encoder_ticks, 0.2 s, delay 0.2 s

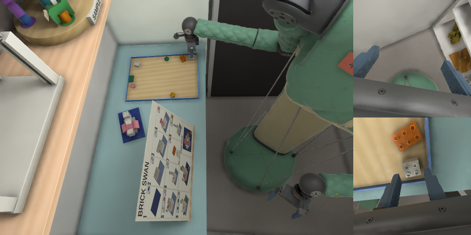R joints -37 -5 74 110 34 -94 -20, -82 -707 58, 0 0 -100, -75 -66 0, 40. L joints -17 36 -46 121 -16 -66 61, 361 144 -11, 50 0 -86, 0 -100 0, 110. Torso joints 916. Base. Camera 595 -147 1049, -26 -33 -91, -62 77 -11
1632,1993,2893,3301,2430,983,1818,40,1855,2457,1523,3425,1867,1293,2743,110,916,0,0,2048

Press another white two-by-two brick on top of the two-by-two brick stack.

1634,1995,2891,3301,2427,983,1820,40,1855,2457,1523,3425,1867,1293,2743,110,916,0,0,2048
